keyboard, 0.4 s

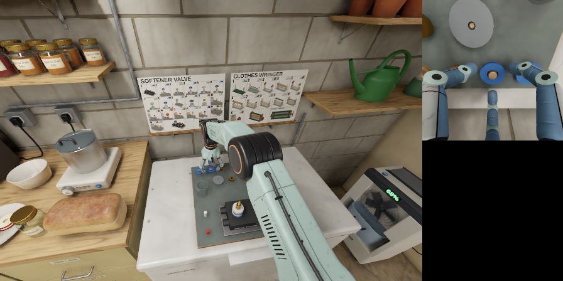R -2 663 593, 0 100 1, -93 0 36, 55, tips 0 -36 147, 31 18 147, -31 18 147. Base. Camera 704, 0 63 78, 100 0 0

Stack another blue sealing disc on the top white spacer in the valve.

> f8
